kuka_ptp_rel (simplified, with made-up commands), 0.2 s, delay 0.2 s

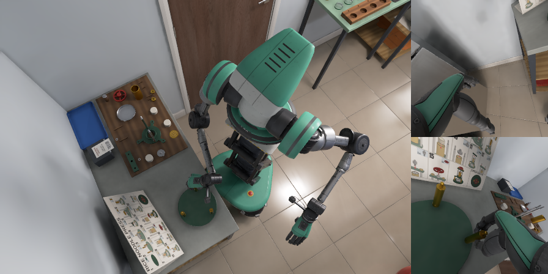R joints 21 13 -57 94 -11 -108 107, 389 -78 82, -1 -1 -100, 53 -85 0, 11, tips 10 35 123, 24 61 125, 6 62 123, -10 43 56, -22 42 51. L joints -61 34 34 126 41 -41 10, 234 441 119, -1 0 -100, -98 -17 1, 96, tips 15 12 123, 21 -106 124, 4 -106 125, -13 -107 122, -28 -104 102. Torso joints 439. Base. Camera 558 248 1609, -26 -29 -92, -65 76 -5

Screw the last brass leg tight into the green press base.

R: PTP_REL {A1 -0.02, A2 0.54, A3 -0.25, A4 0.51, A5 0.12, A6 0.70, A7 -0.89}
R: GRIP(11.5)
R: SET_thumb({thumb_x -5.6, thumb_y -14.5, thumb_z 4.8})
R: SET_index({index_x 1.9, index_y 6.9, index_z 2.2})
R: SET_middle({middle_x 0.0, middle_y 4.4, middle_z 0.7})
L: PTP_REL {A1 -0.15, A2 0.02, A3 0.10, A4 -0.11, A5 0.26, A6 0.21, A7 -0.18}
